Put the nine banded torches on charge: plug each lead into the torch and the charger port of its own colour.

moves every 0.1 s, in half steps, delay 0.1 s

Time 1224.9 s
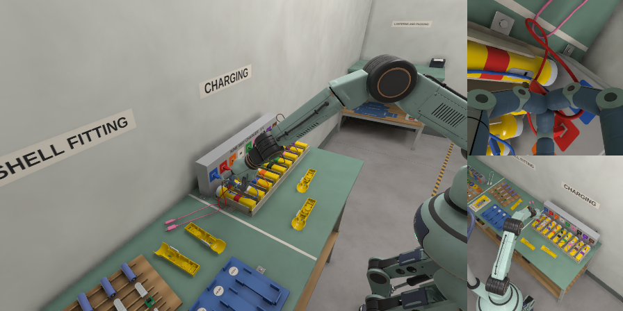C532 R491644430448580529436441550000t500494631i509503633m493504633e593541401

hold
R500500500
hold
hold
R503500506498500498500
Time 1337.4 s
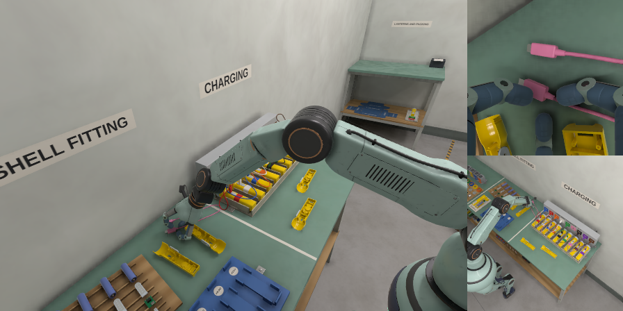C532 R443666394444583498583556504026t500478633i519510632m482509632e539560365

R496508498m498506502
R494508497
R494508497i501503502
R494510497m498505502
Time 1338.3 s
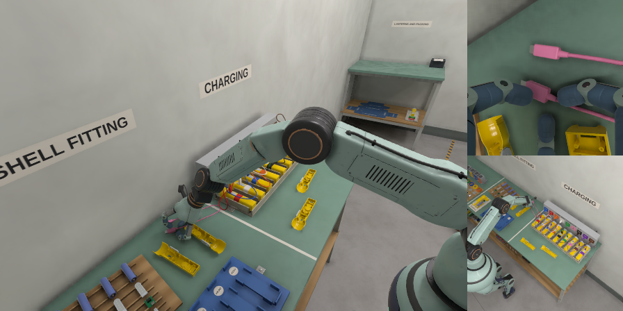C532 R442666394444583497583556504026t500479633i518511633m482511632e538560365

Rt500505500i496497500
Rt500504500i495497500m504498500
Rt500504500m504498500
Rt500504500i495498500m505499500
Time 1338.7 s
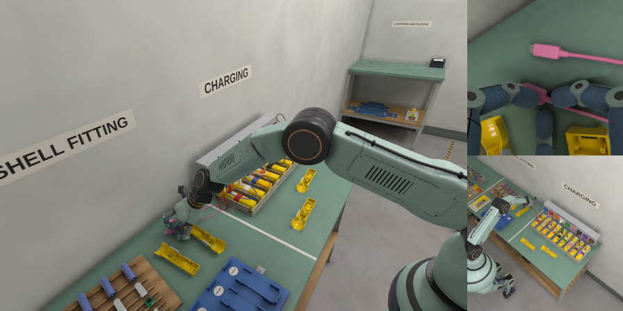C532 R442666394444583497583556504013t500485633i513506633m486506632e538561365

Rt500504500i495498500m505499500
Rt500504500i495498500m505499501
Rt500504500i495498500
Rt500499500i495498500m505499500
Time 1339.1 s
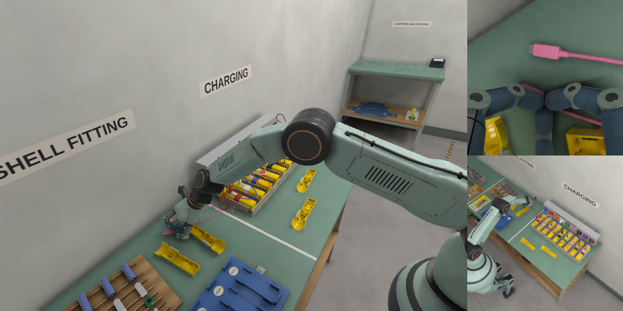C532 R442666394444583497583556504004t500490633i508504633m490504633e538561365

Rt500501499i498499498m502500499
Rt500504498i495498496m505498497
Rt500506497i493497494m507498495
Rm507497495
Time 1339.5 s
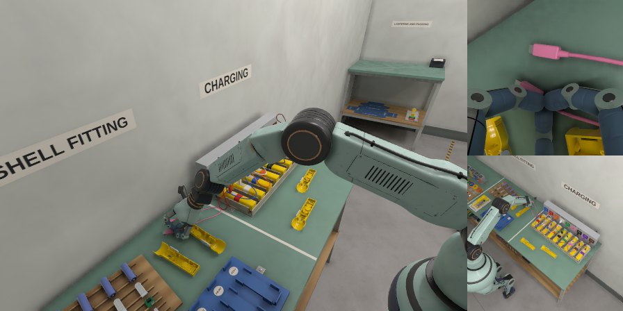C532 R442666394444583497583556504001t500491632i507503633m491503633e538561365

Rt500504497i492497494m508497494
hold
Rt500504498
Rt500505497i490496492m510496493
R498498500t500506496i489495491m511495492
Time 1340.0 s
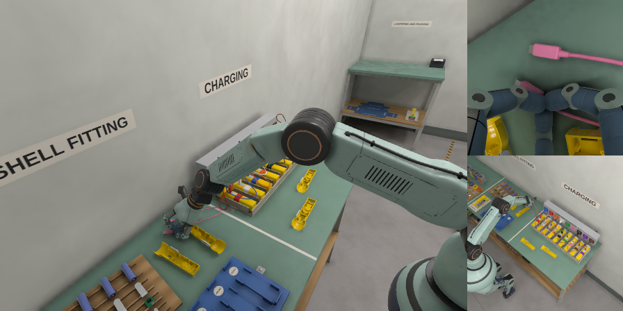C532 R442666394444583497583556504001t500492631i507503633m491503633e538561365

R498492500i488495491
R500484500t500507496i488494490m512495491
R500478500t500505497i489495492m510496493
R500472500
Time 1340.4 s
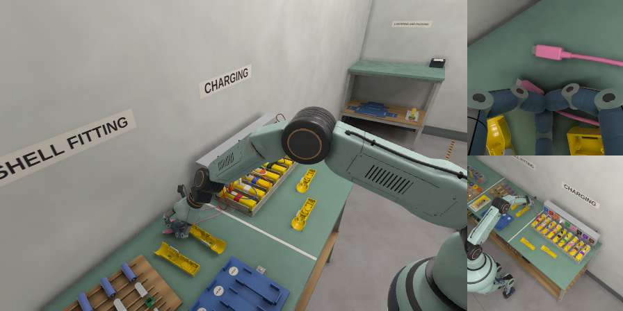C532 R442665394444583497583556504000t500493631i507503633m492503633e538560365

R500472500t500505497
R500474500
R500478500
hold
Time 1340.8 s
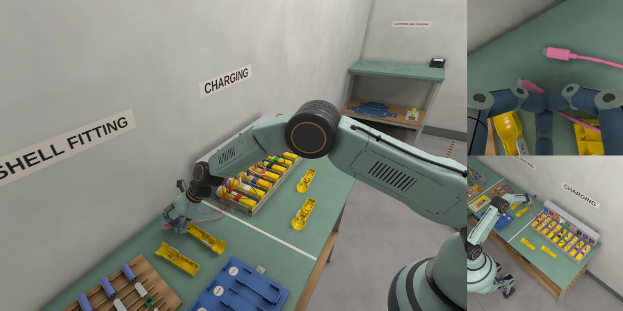C532 R442659394444583497583556504000t500493631i507503633m492503633e540556364

R500498500
hold
hold
R500508500
R502516500
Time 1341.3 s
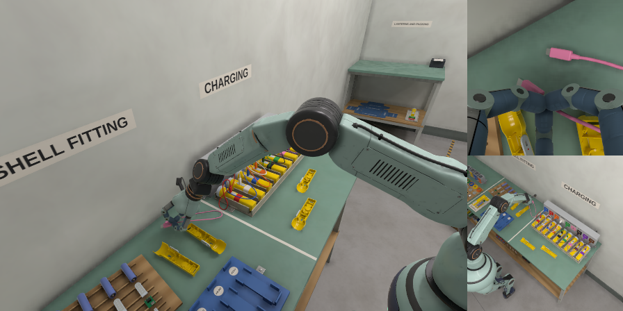C532 R442657394444583497583556504000t500493631i507503633m492503633e540555364

R502524500
R502526500
R500524500
R502520500
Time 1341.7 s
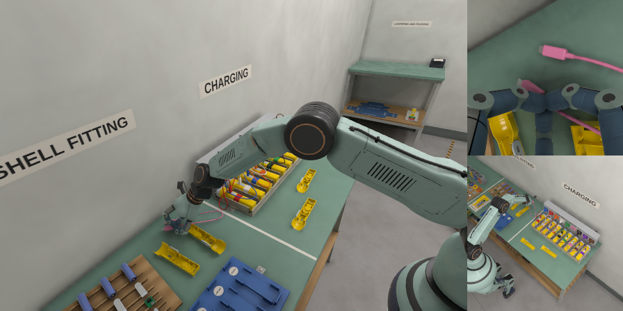C532 R442662394444583497583556504000t500493631i507503633m492503633e539558365

R502514500
R500508500
hold
hold
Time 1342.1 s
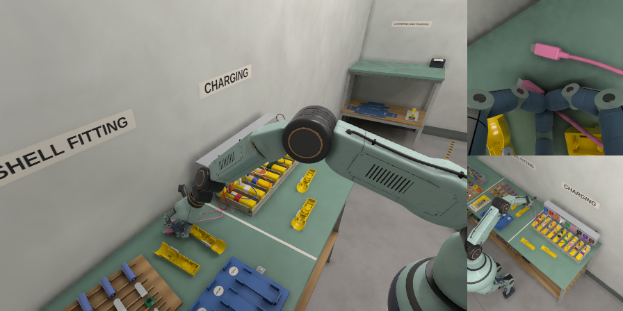C532 R442665394444583497583556504000t500493631i507503633m492503633e539560365

R500500500
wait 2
R494498497500494498500
R489498493500488498500
R481500490500482500500
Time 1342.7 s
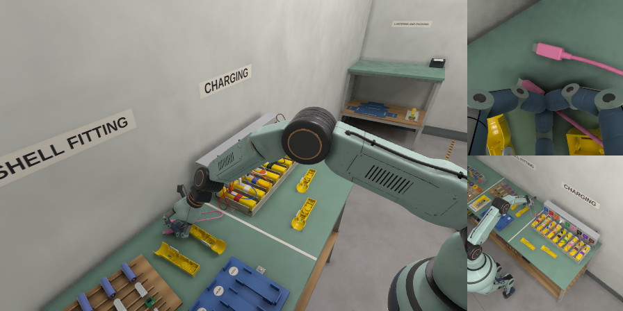C532 R441665394445583496583556507000t500493631i507503633m492503633e538560365

R479500488500476500500
R481502488500474500500
R483504488500476500500
R485504489500482500500
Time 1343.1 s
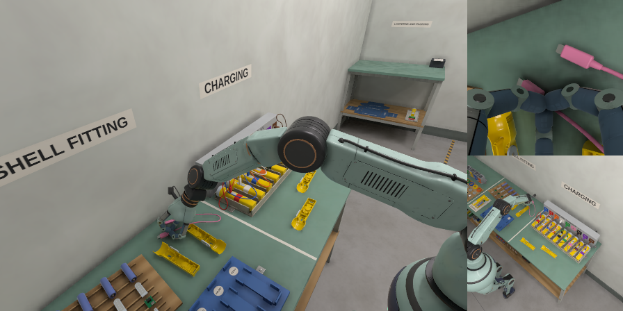C532 R437665391446583486581555521000t500493631i507503633m492503633e537566366

R491504491500490500500
R494504495500496500500
R498502498
hold
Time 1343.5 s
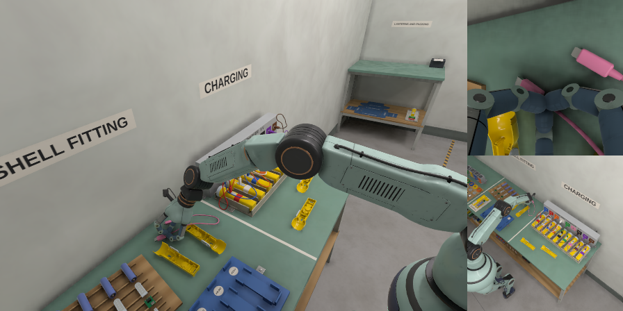C532 R435666389448584482579555527000t500493631i507503633m492504633e536571366

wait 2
Rt500502498i494497494m507497494
Rt500495500i501502498m499502498
Rt500491502i507505500m494505500
Rt500491502i508506501m493505501
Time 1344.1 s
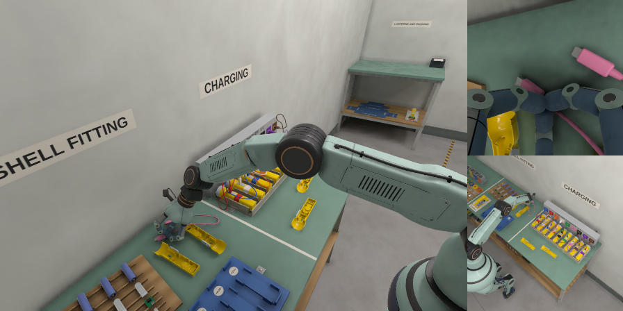C532 R436666389448583482579555527001t500492631i508503632m492504632e536571366

Ri507504501m494504501
Ri503502500m496503501
hold
Rm498502501
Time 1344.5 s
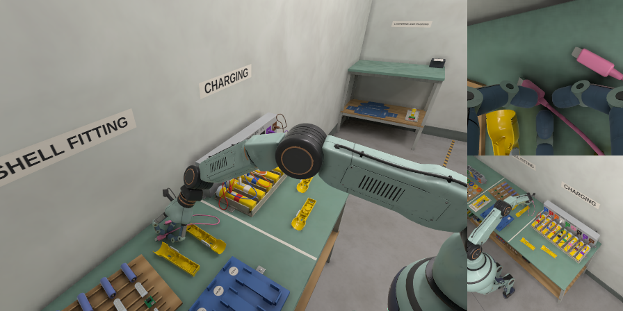C532 R436666389448583482579555527018t500483633i515509632m485508632e536571366

Rm498502501
R500500500
R502496500500498500500
R504490502500496500500m499502501
R506484505500494502500m500500501
R510480503500492502500m501499500
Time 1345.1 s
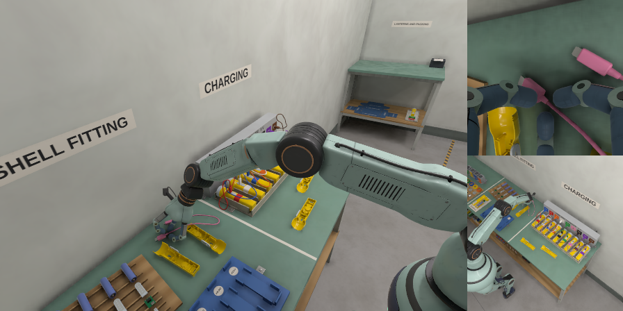C532 R436664389448583481578555528020t500483633i515509632m484510633e536570366

R510482503500494500500
R506486503500494500500m501499499
R504490502
R504494502
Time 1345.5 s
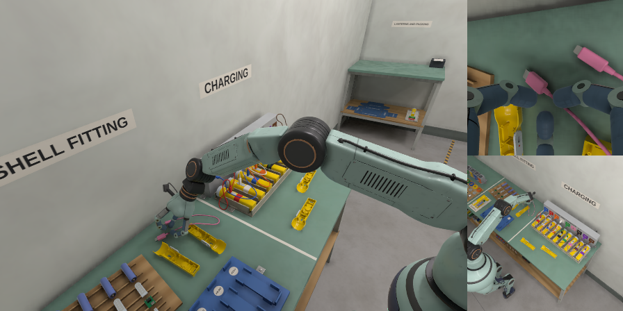C532 R438661390448583479577556532019t500483633i515509632m485509633e537567367

hold
hold
hold
R492506497
R485512493
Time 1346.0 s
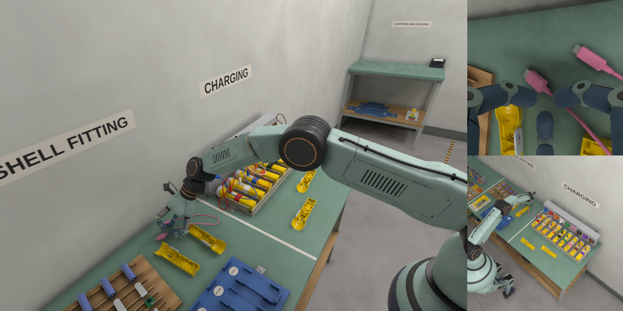C532 R438660390449583479577556532019t500483633i515509632m485509632e538566367

R485520493
R486522495
R492522497500502498500
R496516500
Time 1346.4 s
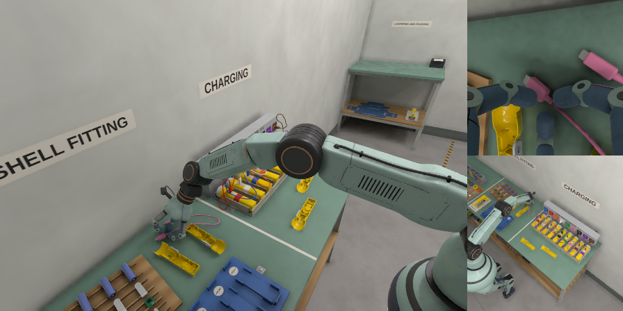C532 R435664389449583479577556532019t500483633i515509632m485509632e536572367

R498510500500500500500
hold
hold
Rt500505500i496498501m504499501
hold
